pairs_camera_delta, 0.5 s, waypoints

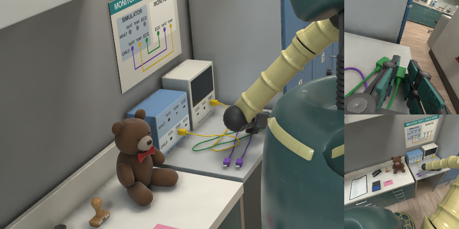R 340 18 2022, 58 2 81, 80 16 -58, 18. Base. Camera 905, -10 -91 -41

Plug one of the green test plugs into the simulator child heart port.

position x=-27 y=-26 z=-23 rotation rx=-6.4 ry=-10.8 rz=-1.7 grip=-18
